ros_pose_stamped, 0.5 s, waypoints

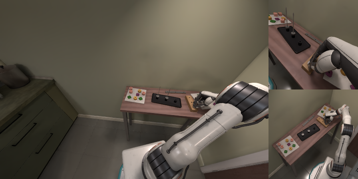R 364 -477 61, 2 32 -95, 100 5 4, 0, tips 23 56 177, 23 78 179, 9 62 103, -14 58 91, -30 56 82. Base. Camera 21 137 683, 71 -15 -68, -21 -98 0
pose: {position: {x: 0.3638, y: -0.4765, z: 0.0605}, orientation: {x: -0.677, y: -0.718, z: -0.124, w: 0.101}}
gripper: {position: 0.0000}
thumb: {thumb_x: 0.0227, thumb_y: 0.0562, thumb_z: 0.1767}
index: {index_x: 0.0232, index_y: 0.0784, index_z: 0.1789}
middle: {middle_x: 0.0091, middle_y: 0.0622, middle_z: 0.1031}
ring: {ring_x: -0.0142, ring_y: 0.0575, ring_z: 0.0915}
little: {little_x: -0.0303, little_y: 0.0559, little_z: 0.0824}
base: {forward: 0.0000, left: 0.0000, turn_left: 0.000}

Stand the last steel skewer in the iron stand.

pose: {position: {x: 0.3636, y: -0.4763, z: 0.0709}, orientation: {x: -0.677, y: -0.718, z: -0.124, w: 0.102}}
thumb: {thumb_x: 0.0228, thumb_y: 0.0708, thumb_z: 0.1714}
index: {index_x: 0.0255, index_y: 0.0619, index_z: 0.1723}
middle: {middle_x: 0.0092, middle_y: 0.0621, middle_z: 0.0944}
ring: {ring_x: -0.0140, ring_y: 0.0582, ring_z: 0.0837}
little: {little_x: -0.0298, little_y: 0.0577, little_z: 0.0756}
